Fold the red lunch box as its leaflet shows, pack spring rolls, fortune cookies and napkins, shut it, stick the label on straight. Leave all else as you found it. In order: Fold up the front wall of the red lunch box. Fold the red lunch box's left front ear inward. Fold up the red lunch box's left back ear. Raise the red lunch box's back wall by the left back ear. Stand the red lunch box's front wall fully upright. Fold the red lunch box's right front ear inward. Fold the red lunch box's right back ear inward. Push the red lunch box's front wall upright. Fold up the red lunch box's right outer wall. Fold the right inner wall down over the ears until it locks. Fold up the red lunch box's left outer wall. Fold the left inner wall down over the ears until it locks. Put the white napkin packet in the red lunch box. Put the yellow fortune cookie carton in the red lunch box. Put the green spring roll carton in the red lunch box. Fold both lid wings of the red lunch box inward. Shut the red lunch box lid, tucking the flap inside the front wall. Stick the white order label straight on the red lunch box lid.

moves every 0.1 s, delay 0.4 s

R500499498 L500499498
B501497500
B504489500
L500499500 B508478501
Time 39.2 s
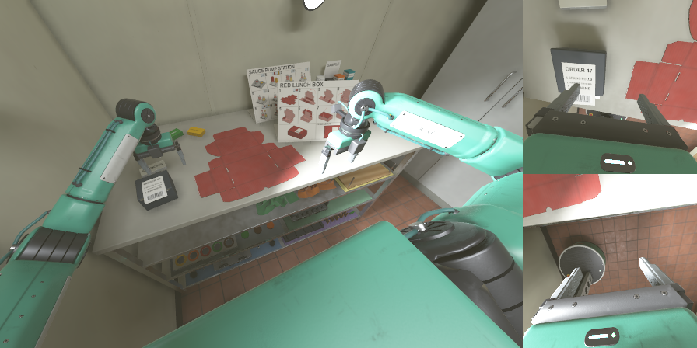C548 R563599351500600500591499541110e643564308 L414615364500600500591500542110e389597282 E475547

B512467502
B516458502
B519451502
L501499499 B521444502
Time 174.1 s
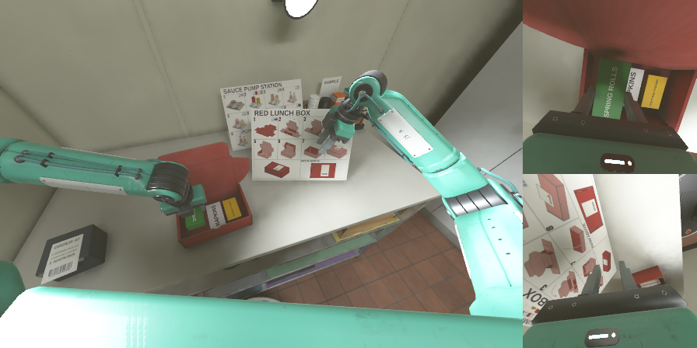C548 R554595369473595513494512401034e627585303 L446628325491597524593500537054e363545302 E503547

L500510498
hold
hold
hold
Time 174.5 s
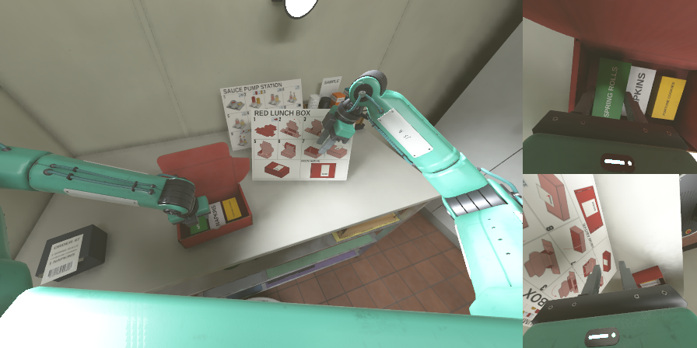C548 R554595368473595513494512401034e627585303 L446641325491597524593500536054e365551304 E503547

hold
hold
L499500499
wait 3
L499500500500500500506
hold
L500500499
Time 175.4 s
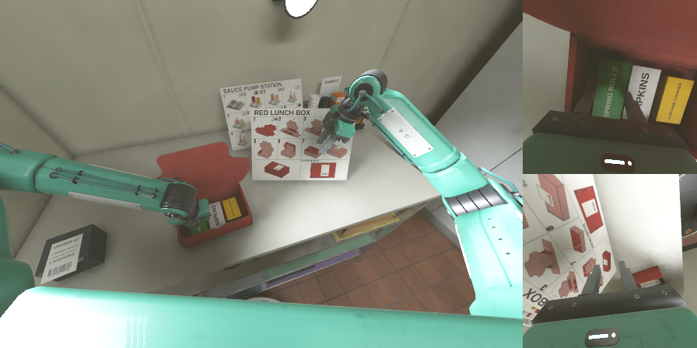C548 R554595369473595513494512401034e626584303 L445643325491597524593500536054e365553305 E503547

hold
L500495499
L500487499
L500475499
L501463499
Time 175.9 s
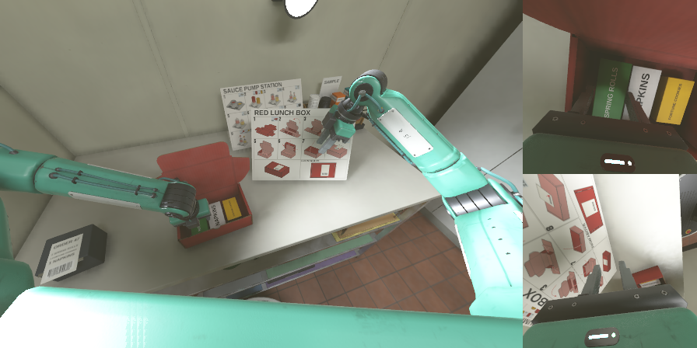C548 R554595369473595513494512401034e627584303 L445643325491597524593499536060e365553305 E503547

L505459501499505500500e499477495
L512461504498514500500e503475499
L519468507497521501500
L522477509497525500500
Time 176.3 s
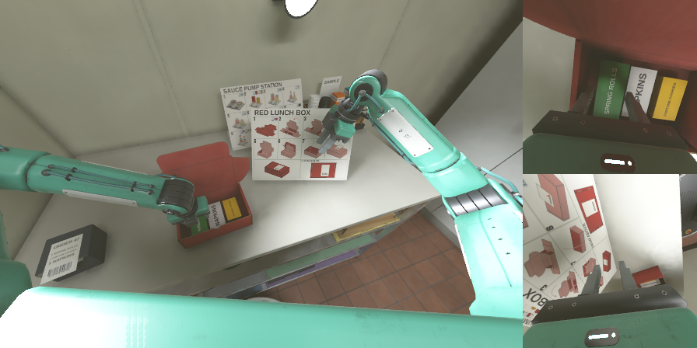C548 R554595368473595513494512401034e627584303 L445638325491597524593499537060e364550303 E503547

L523481510497527500500
L523482509498527500500
L522484508499525499500e510489508
L519486506499523499500e508490506
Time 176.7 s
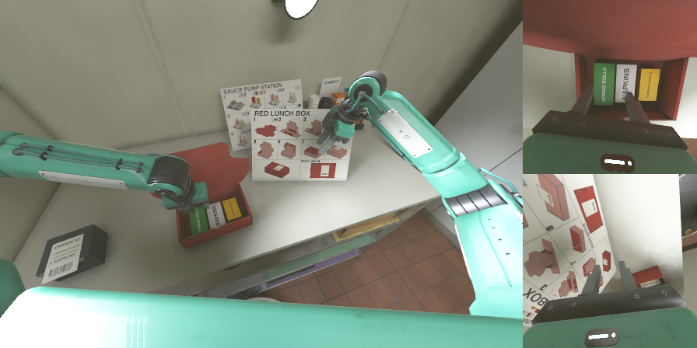C548 R554595369473595513494512401034e627585303 L450622327495597523598501519060e365541303 E503547

L514488505499518499500
L509492503500512500500
L506495502500506500500
L502498500500502500500
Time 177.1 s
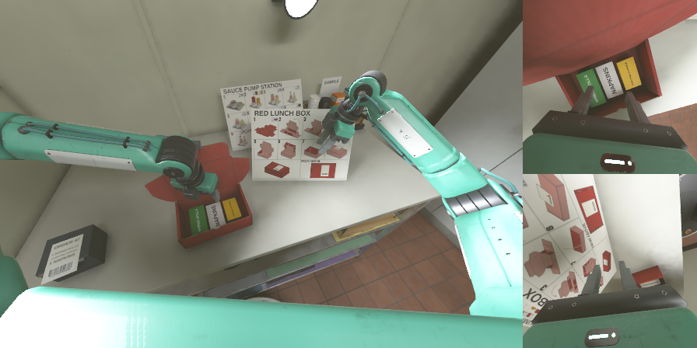C548 R554595368473595513494512401034e627585302 L459615331504598520598501479060e369536306 E503547

hold
hold
hold
hold
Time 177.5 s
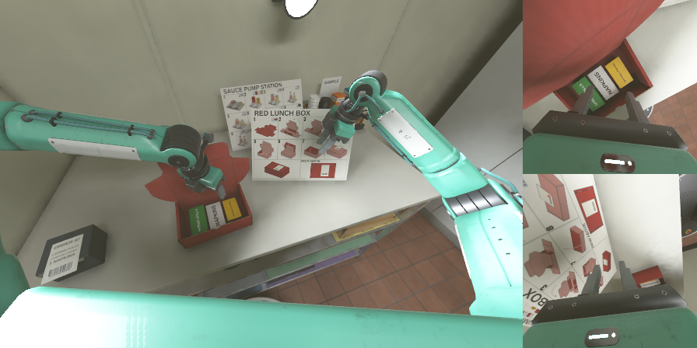C548 R554595368473595513494512401034e627585303 L464611333508598518592500460060e371534307 E503547

B500500501
B497498508
B492495522
B486491539
B481488552
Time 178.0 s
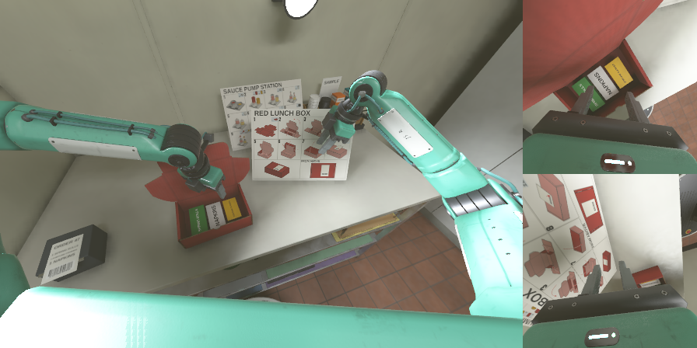C548 R554595368473595513494512401034e627585303 L464611333508598518592500460060e371534307 E503547

L500498497 B477486561
B475484567
B475484569
B476484568
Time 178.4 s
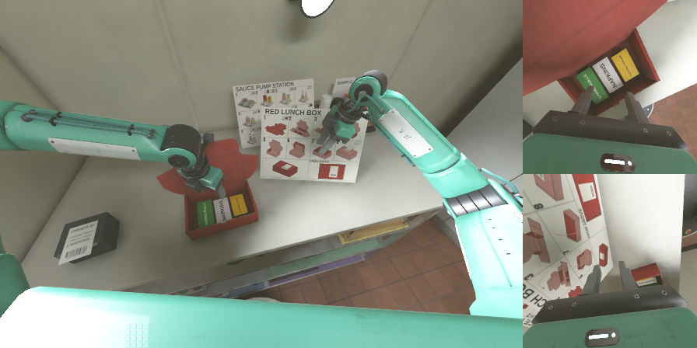C548 R554595368473595513494512401034e628585300 L464611332508598518592500460060e372534310 E503547

B478486561
B482488551
B487491538
B492495523
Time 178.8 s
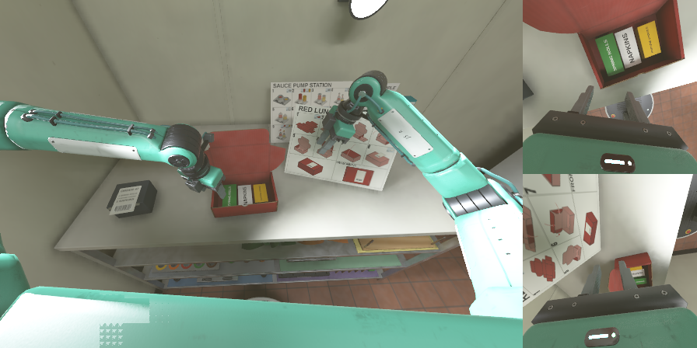C548 R554595369473595513494512401034e627585303 L464611333508598518592500460060e371534307 E503547

hold
hold
hold
hold
